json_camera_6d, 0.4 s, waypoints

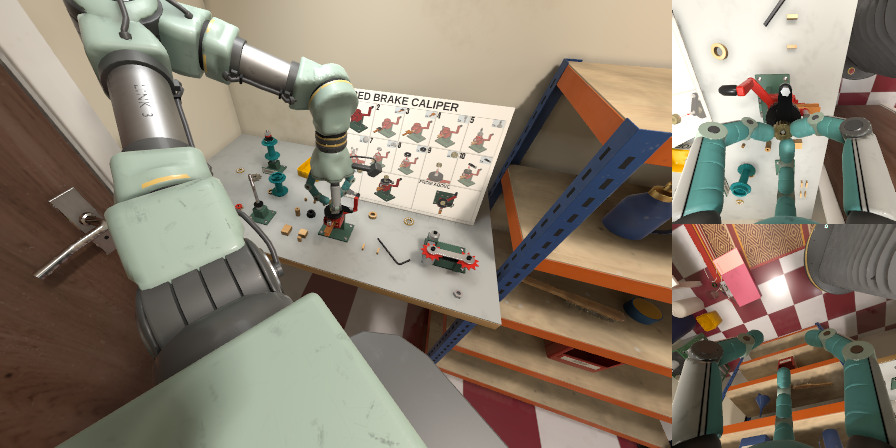R 454 336 47, 1 69 72, -34 -68 65, 55, tips 0 -35 147, 30 18 147, -31 18 147. L -8 -47 582, 1 69 72, 16 71 -68, 17, tips 0 16 131, 11 -14 132, -14 -4 132. Base. Head 55 46. Camera 503, 0 -69 -72
{"right": {"position": [0.454, 0.336, 0.047], "rotation": [-0.941, 0.249, -0.230, -0.339, -0.679, 0.652], "gripper": 0.055, "thumb": [0.000, -0.035, 0.147], "index": [0.030, 0.018, 0.147], "middle": [-0.031, 0.018, 0.147]}, "left": {"position": [-0.008, -0.047, 0.582], "rotation": [0.987, -0.122, 0.107, 0.162, 0.713, -0.683], "gripper": 0.017, "thumb": [0.000, 0.016, 0.131], "index": [0.011, -0.014, 0.132], "middle": [-0.014, -0.004, 0.132]}, "base": [0.000, 0.000, 0.000], "head": [0.960, 0.800]}

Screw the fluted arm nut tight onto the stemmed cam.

{"right": {"position": [0.454, 0.337, 0.047], "rotation": [-0.940, 0.248, -0.233, -0.341, -0.676, 0.654], "gripper": 0.054, "thumb": [0.000, -0.035, 0.147], "index": [0.030, 0.019, 0.147], "middle": [-0.031, 0.018, 0.146]}, "left": {"position": [-0.007, -0.046, 0.583], "rotation": [0.987, -0.121, 0.106, 0.160, 0.713, -0.683], "gripper": 0.026, "thumb": [0.000, 0.022, 0.132], "index": [0.016, -0.016, 0.132], "middle": [-0.019, -0.008, 0.132]}, "base": [0.000, 0.000, -0.001], "head": [0.957, 0.800]}
